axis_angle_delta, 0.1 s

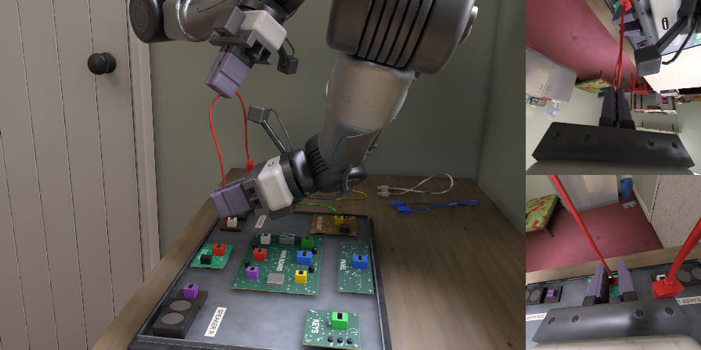R -35 73 103, -55 73 -40, 79 61 1, 16. L -34 77 272, -57 6 -82, -10 -100 0, 1. Base. Camera -476 -478 344, 66 70 -27, 73 -68 1

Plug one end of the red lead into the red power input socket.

right position: -0.1 -0.2 -0.2; gripper: 0.0
left position: -0.2 0.1 -0.2; rotation: 0.03 -1.00 0.00 0.7; gripper: 0.0
